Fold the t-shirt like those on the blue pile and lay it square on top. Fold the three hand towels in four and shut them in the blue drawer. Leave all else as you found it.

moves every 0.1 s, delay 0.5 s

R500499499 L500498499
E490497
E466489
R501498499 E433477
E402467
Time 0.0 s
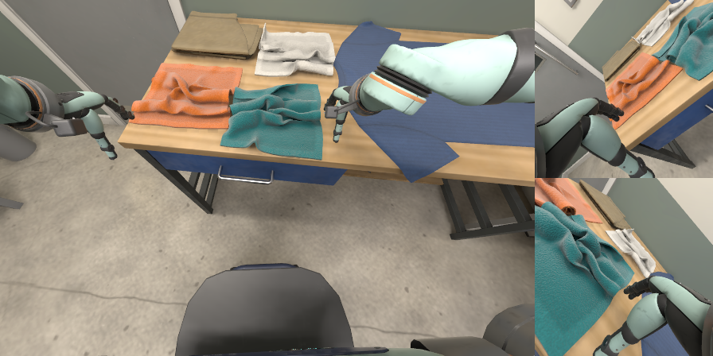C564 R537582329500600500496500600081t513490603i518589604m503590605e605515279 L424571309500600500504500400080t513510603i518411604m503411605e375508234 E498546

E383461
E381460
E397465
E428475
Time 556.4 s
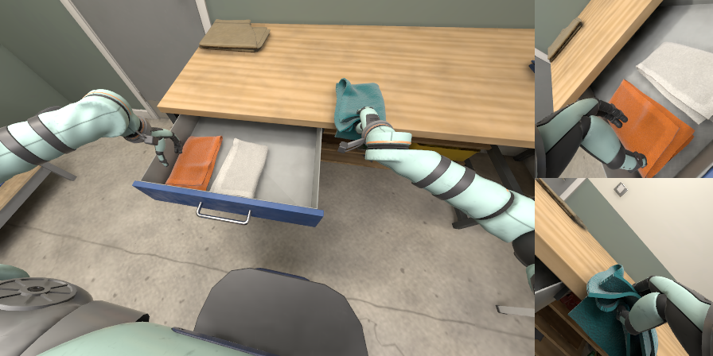C561 R561604353509588547517452586005t515544597i517562605m504561604e607579259 L419607331495595471481470406053t513494605i518428605m504428605e369549265 E512546

hold
hold
Rt502519488m501484495
R501497498i500476491
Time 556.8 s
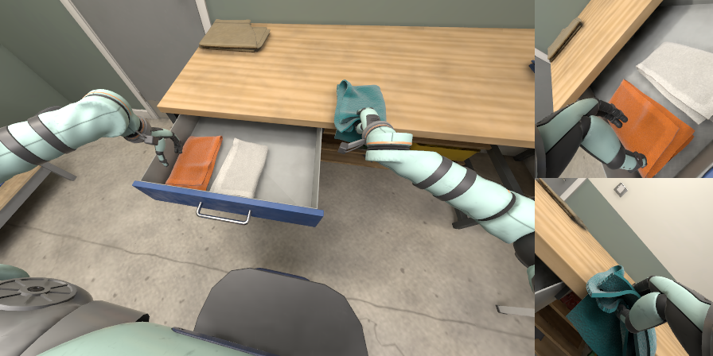C561 R561604352509588547517452586003t516545597i518561605m503560605e607579258 L419607331495595471481470406053t513494605i518428605m504428605e369549266 E512546

R501493497
R500488496500501500500i499475491
R499482495m500484494
R499477494
R498473493t503520487e503488504
R497471493e502487505
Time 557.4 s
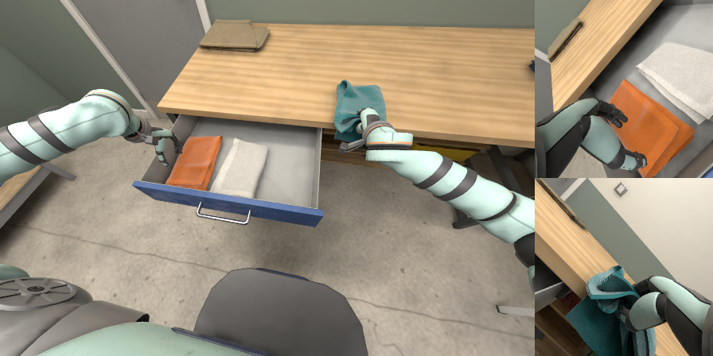C561 R561603351509588547517452586003t515545598i517561605m503560605e607579258 L419607331495595471481470406053t513494605i518428605m504428605e369549265 E512546

R495470492e501489506
R493469492e499490508
R492470492
R490470493
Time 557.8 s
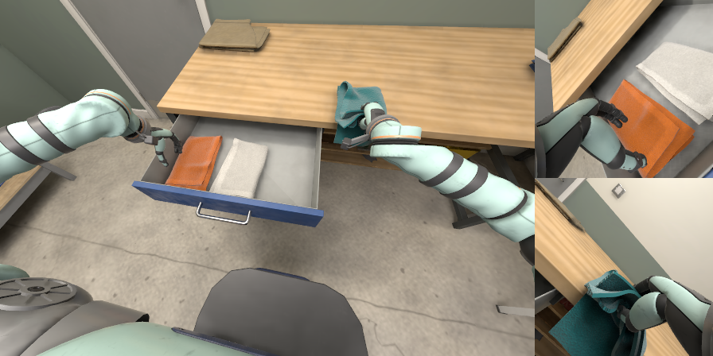C561 R560597350509588547517452586003t514545598i516561605m503559606e608577258 L419607331495595471481470406053t513494605i518428605m504428605e368549265 E512546

R488470493
R487471493
R484473494
R482476495e487490516
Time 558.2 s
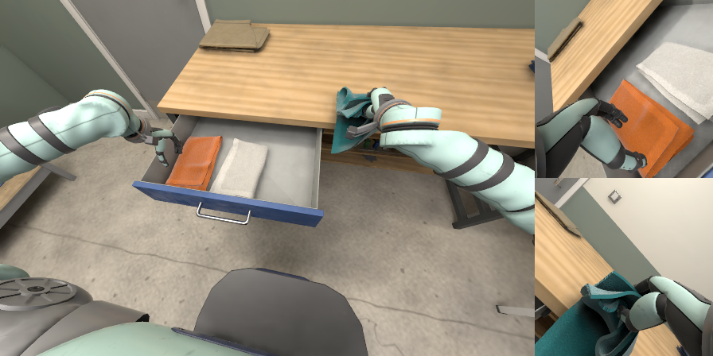C561 R558584347509588547517452586002t514545598i515561605m502559606e609572261 L419607331495595471481470406053t513494605i518428605m504428605e368549265 E512546

R480479495
R479481496
R477484498
R475487499
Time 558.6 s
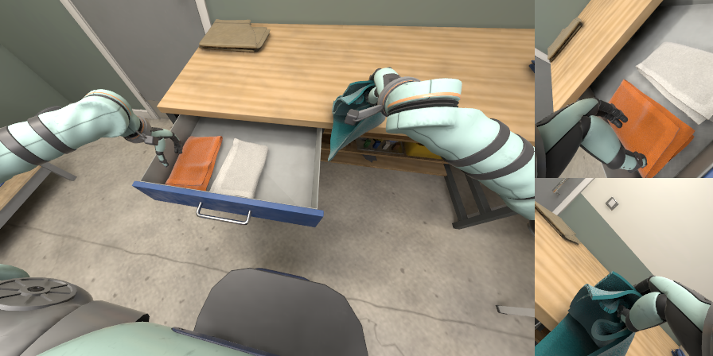C561 R553572344509588547517452586002t514545598i515561605m502559606e606568266 L419607331495595471481470406053t513494605i518428605m504428605e368549265 E512546

R473490499
R472492500
R471493501
R471495502e475495513
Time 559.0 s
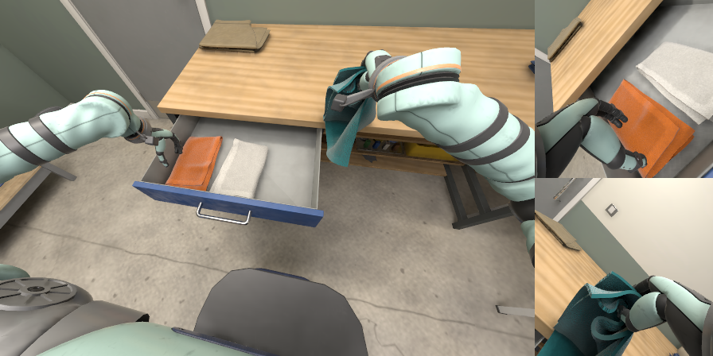C561 R544563343509588547517452586002t514545598i515561605m502559606e599565274 L419607331495595471481470406053t513494605i518428605m504428605e369549265 E512546

R471497502e476494512
R473498501
R476498501
R480497501
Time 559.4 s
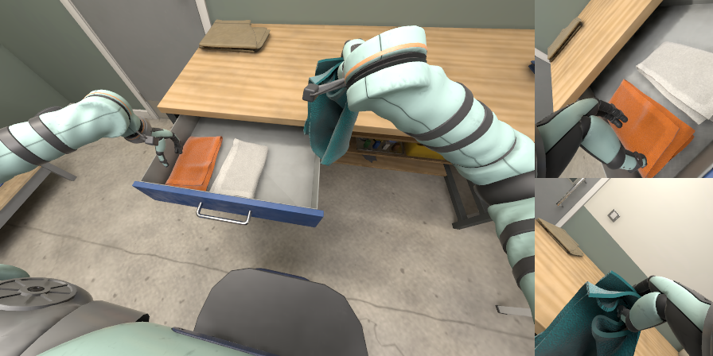C561 R532559343509588547517453586002t514545598i515561605m502559606e588564281 L419607331495595471481470406053t513494605i518428605m504428605e369549265 E512546

R485498500
R491498499
hold
hold
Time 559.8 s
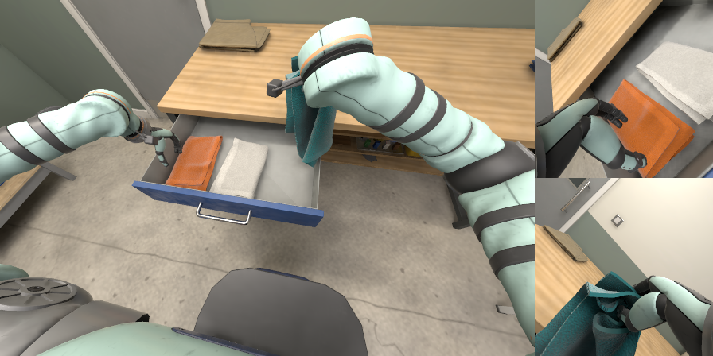C561 R519557344510588546517453586002t514545598i515561605m502559606e576562286 L419607331495595471481470406053t513494605i518428605m504428605e369549265 E512546

hold
hold
hold
hold
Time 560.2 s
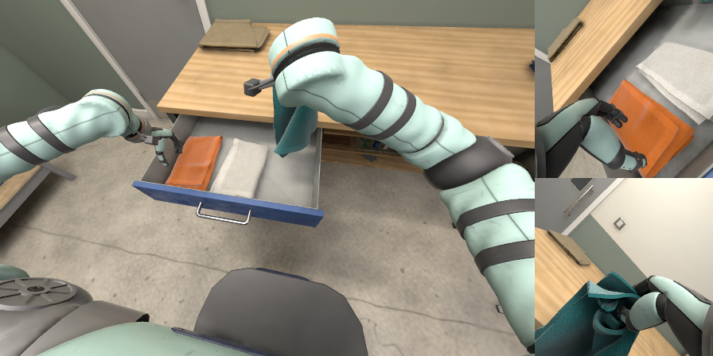C561 R511557345509588547517452586002t514545598i515561605m502559606e570561288 L419607331495595471481470406053t513494605i518428605m504428605e369549265 E512546

hold
hold
hold
hold
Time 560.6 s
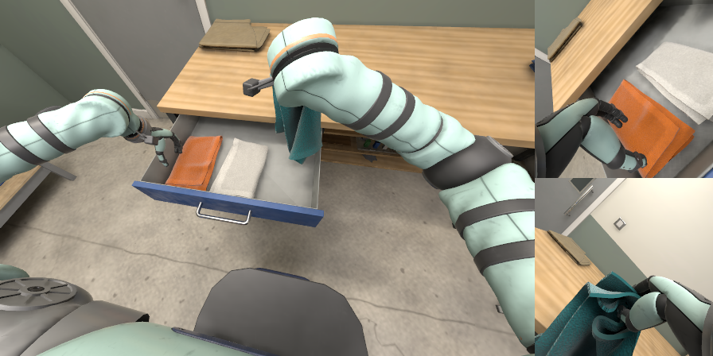C561 R511557345509588547517452586002t514545598i515561605m502559606e570561288 L419607331495595471481470406053t513494605i518428605m504428605e369549265 E512546

hold
hold
hold
hold
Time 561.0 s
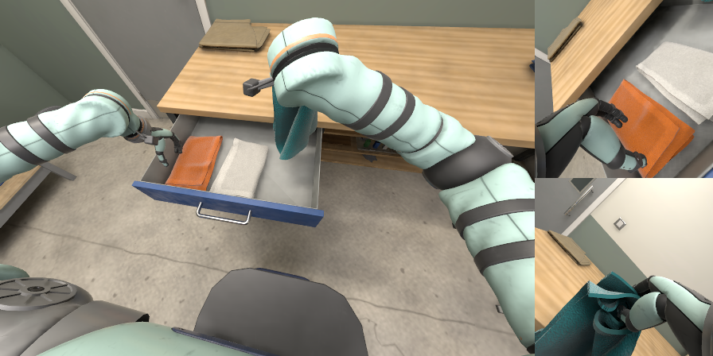C561 R511557345509588547517452586002t514545598i515561605m502559606e570561288 L419607331495595471481470406053t513494605i518428605m504428605e369549265 E512546

hold
hold
hold
hold
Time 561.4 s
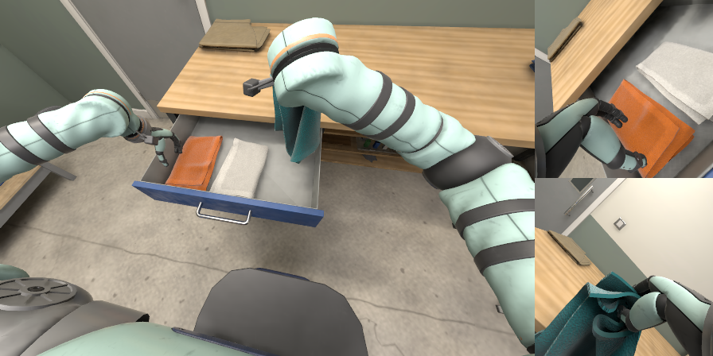C561 R511557345509588547517452586002t514545598i515561605m502559606e570561288 L419607331495595471481470406053t513494605i518428605m504428605e369549265 E512546

hold
hold
hold
hold
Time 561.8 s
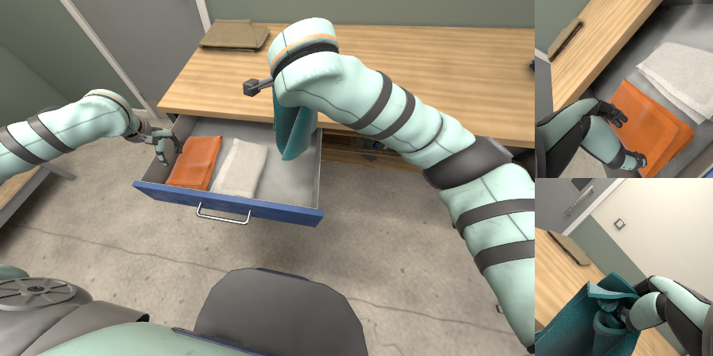C561 R511557345509588547517452586002t514545598i515561605m502559606e570561288 L419607331495595471481470406053t513494605i518428605m504428605e369549265 E512546

hold
hold
hold
hold
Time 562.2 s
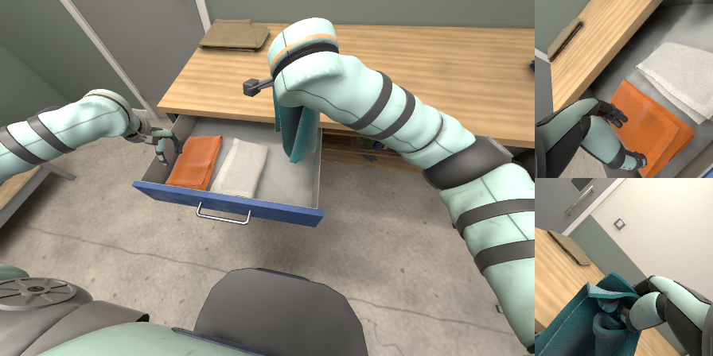C561 R511557345509588547517452586002t514545598i515561605m502559606e570561288 L419607331495595471481470406053t513494605i518428605m504428605e369549265 E512546

L502497498501502500500
L503495498502505499500
L503493497504507497500
L503492497504508496500
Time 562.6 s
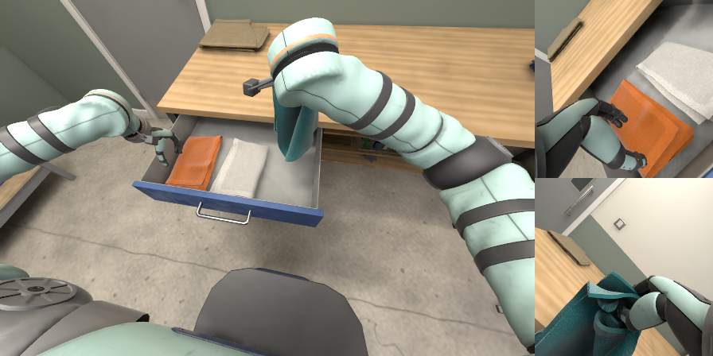C561 R511557345509588547517452586002t514545598i515561605m502559606e570561288 L419607331495595471481470406053t513494605i518428605m504428605e369549265 E512546

L504491496505510496500
L506490496506511495500
L506489496506512495500
L505489497505512495500
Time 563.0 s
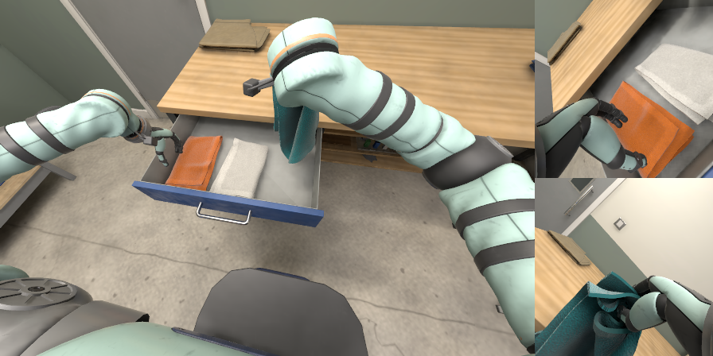C561 R511557345509588547517452586002t514545598i515561605m502559606e570561288 L419606331494596472478472407053t513494605i518428605m504428605e368549265 E512546

L506490496505512494500e498511493
L506491496506512494500
L506490496506512495500
L506491496506512495500
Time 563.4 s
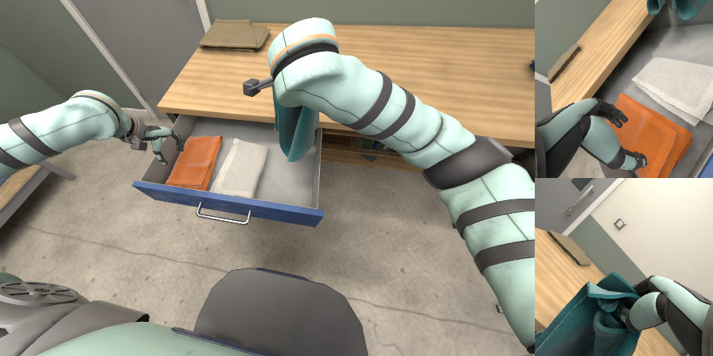C561 R511557345509588547517452586002t514545598i515561605m502559606e570561288 L421603330497598481462481409053t513494605i518428605m504428605e367546261 E512546

L507492496506512495500
R500498499 L507491496505512494500
L507491495505512494500
L508492495506512495500
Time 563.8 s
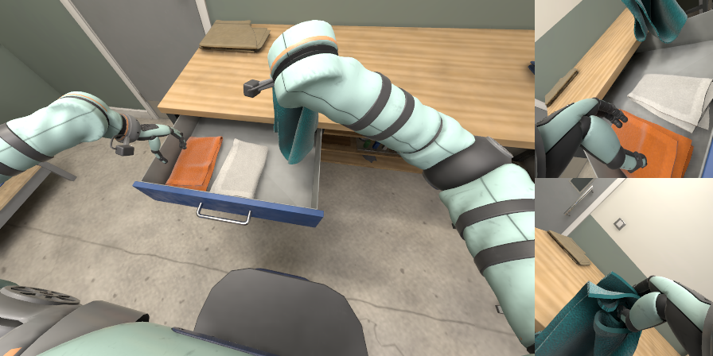C561 R511558345509588547517452586002t514545598i515561605m502559606e570561288 L424600330503599489445493417053t513494605i518428605m504428605e365549257 E512546

L508493496506512495500
L508493496506512495500
L509493496506512495500
L509493496505512494500
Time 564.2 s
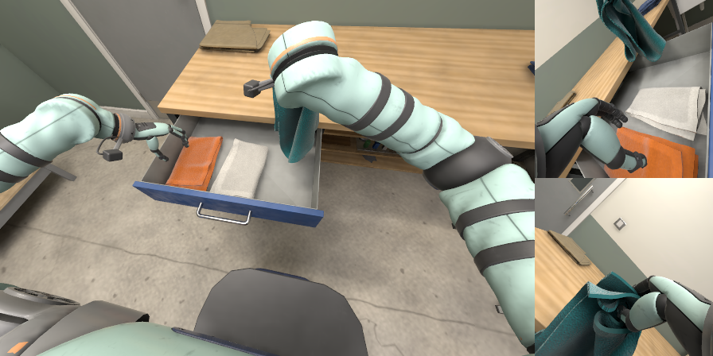C561 R511558345509588547517452586002t514545598i515561605m502559606e570561288 L427597329510599497430505429053t513494605i518428605m504428605e365555254 E512546

L508493496505512494500
L508493496506512495500
L508494497505511496500
L507495497504509496500
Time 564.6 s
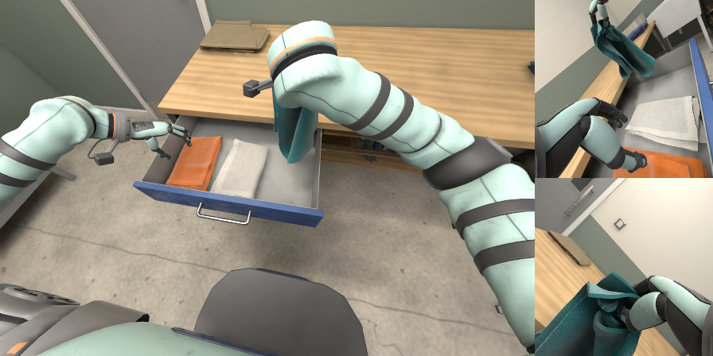C561 R511558345509588547517452586002t514545598i515561605m502559606e570561288 L431594328517598504419516444053t513494605i518428605m504428605e366562252 E512546

L505496497503507497500
L504496497502505498500
L502497498501503499500
hold
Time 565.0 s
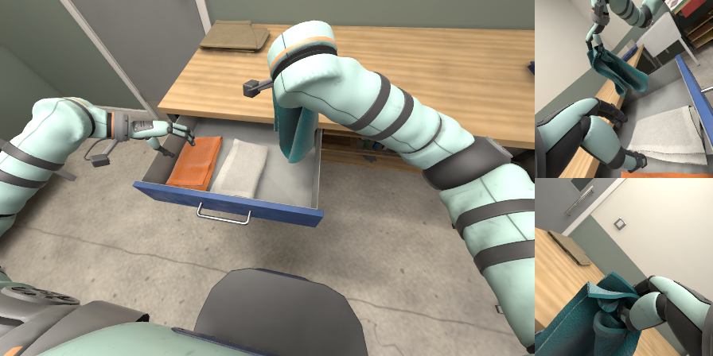C561 R511558345509588547517452586002t514545598i515561605m502559606e570561288 L434592327527596508412528462053t513494605i518428605m504428605e368569253 E512546

L501498499
hold
hold
hold
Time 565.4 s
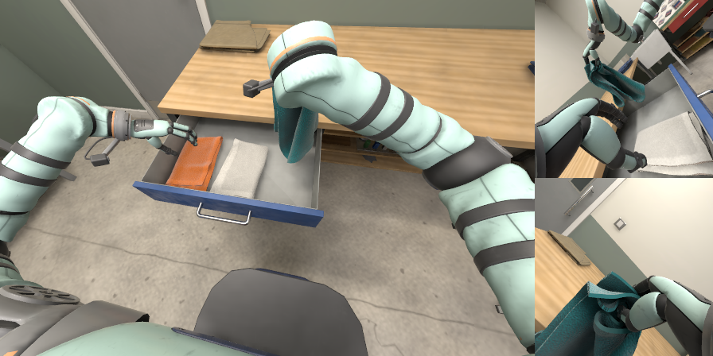C561 R511558345509588547517452586002t514545598i515561605m502559606e570561288 L437590326532594509410533474053t513494605i518428605m504428605e369572255 E512546

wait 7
R506498498
R511497497
R515497496
R518497495
R521496495
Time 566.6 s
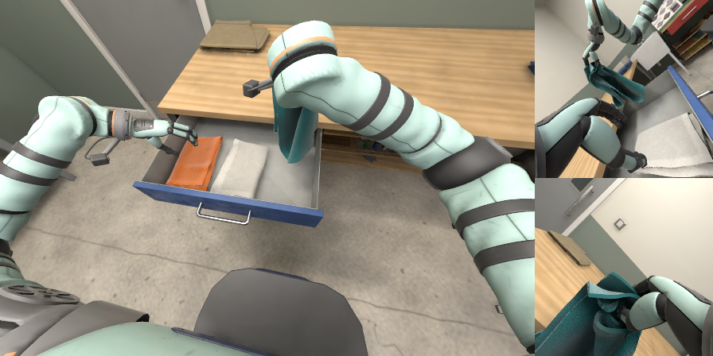C561 R511558345509588547517452586002t514545598i515561605m502559606e570561288 L437590326533594509409534475053t513494605i518428605m504428605e369572255 E512546

R524496494e522499494
R527497494
R530498494
R533498494
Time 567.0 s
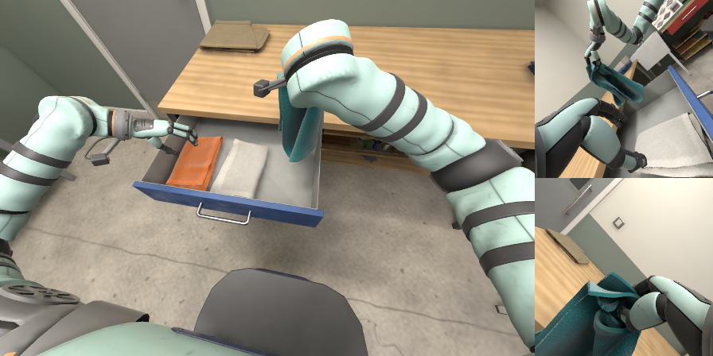C561 R516557345509588547517452586002t514545598i515561605m502559606e573562287 L437590326533594509409534475053t513494605i518428605m504428605e369572255 E512546

R535499494
R535500494
R535502494e531499479
R536505495
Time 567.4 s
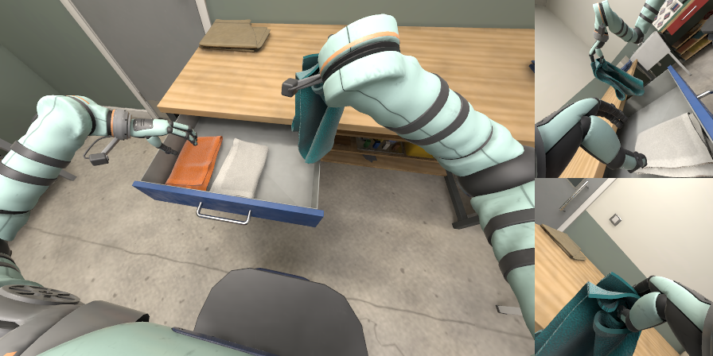C561 R527556343509588547517452586002t514545598i515561605m502559606e582562284 L437590326533594509409534474053t513494605i518428605m504428605e369572255 E512546

R536507496
R535508498
R532509500
R527511502
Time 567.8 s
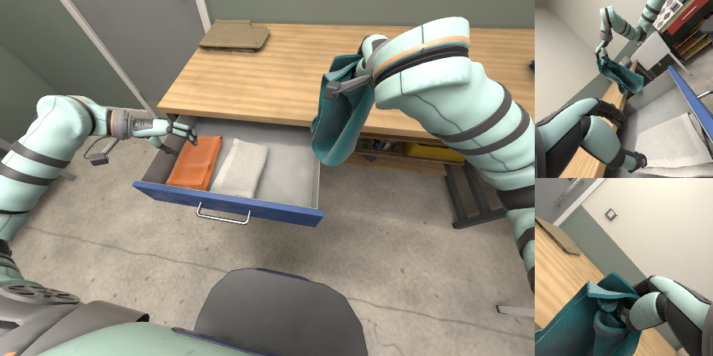C561 R542557341509588547517452586002t514545598i515561605m502559606e595563277 L437590326533594509409534475053t513494605i518428605m504428605e369572255 E512546

R522512505499500500500
R517513508497500500500
R512514511496500501500
R507514514496500501500
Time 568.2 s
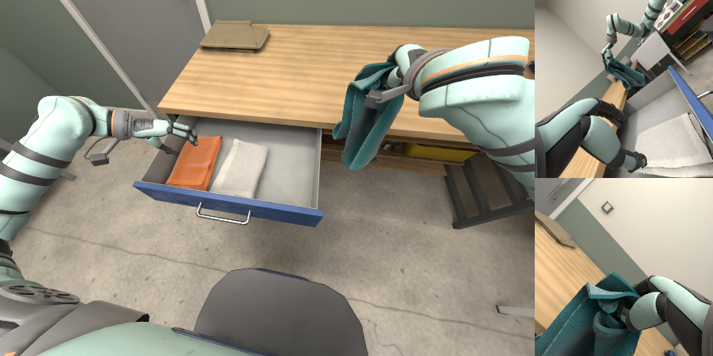C561 R558561340509588547517452586002t514545598i515561605m502559606e608564266 L437590326533594509409534475053t513494605i518428605m504428605e369572255 E512546

R504515516496501501500
R501515518497501501500
R500515520497500500500
R499515521496500501500
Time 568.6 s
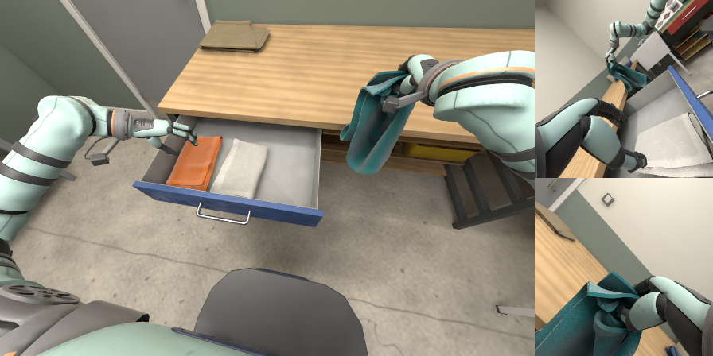C561 R566568343509590544517455588003t514545598i515561605m502559606e613565259 L437590326533594509409534475053t513494605i518428605m504428605e369572255 E512546

R500515522496500501500
R501515523
R502514523499500500500
R504514523498500501500
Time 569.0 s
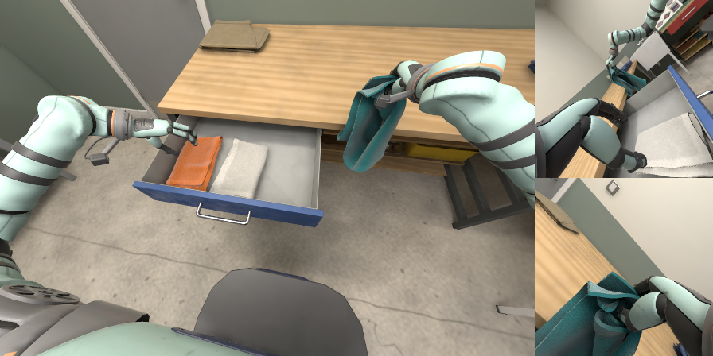C561 R568575351508592538518461590003t514544598i515561605m502559606e610567261 L437590326532594509409534474053t513494605i518428605m504428605e369572255 E512546

R505513523m502485494
R506512524499500500500
R507511524499500500500e486495514
R507511523t503521486e486495513
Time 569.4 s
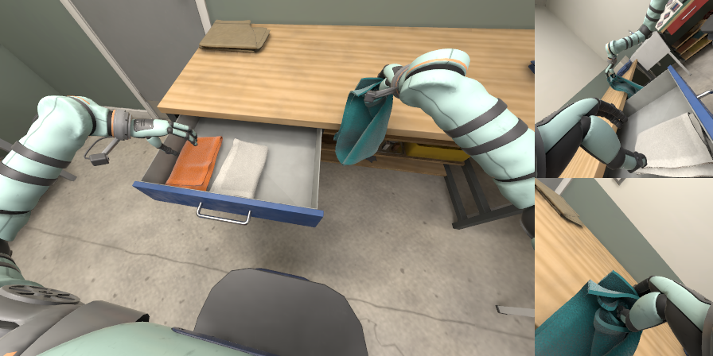C561 R568583362507594533518466592003t514544599i515561605m502558606e605569267 L437590326532594509409534474053t513494605i518428605m504428605e369572255 E512546

R506509522
R505506520502500500500
R505506517503500500500
R504505514503500499500
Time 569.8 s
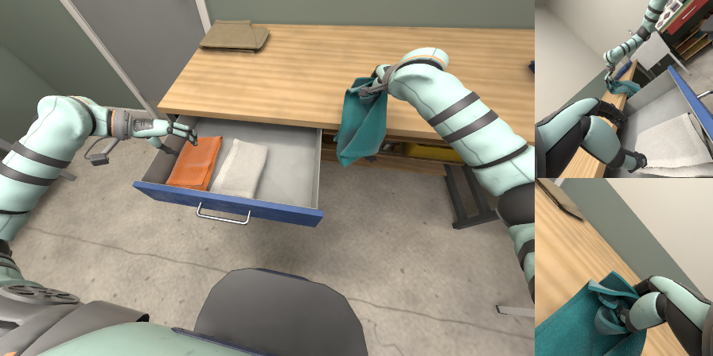C561 R570590373506595530518470594003t515544599i515561605m504558606e599569272 L437590326532594509409534474053t513494605i518428605m504428605e369572255 E512546

R503504512503501499500
R502502510
R501501507502500500500
R502500503
